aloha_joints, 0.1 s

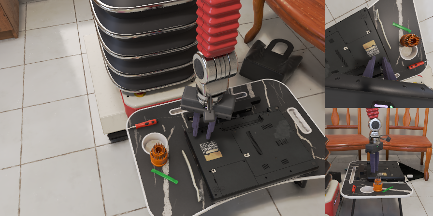R joints -5 89 81 0 10 37, 533 42 327, 1 0 -100, -54 -84 0, 27. Camera 922 -190 1023, -58 17 -79, 29 96 -1
[-0.081, 1.547, 1.409, 0.008, 0.178, 0.647, 0.21]

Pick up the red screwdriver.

[-0.008, 1.525, 1.527, 0.002, 0.083, 0.875, 0.21]
